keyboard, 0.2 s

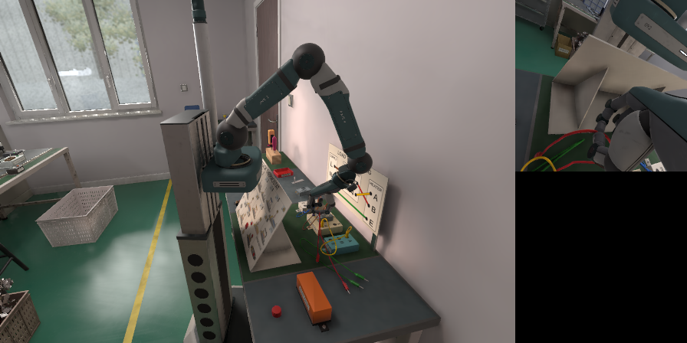R 201 511 750, -6 99 -14, -90 1 44, 0, tips 18 37 106, 21 48 107, 6 45 64. Base. Camera 1491, -2 40 92, 100 4 0

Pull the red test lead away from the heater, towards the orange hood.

> d5 r30 s2 middle 0 0 -1
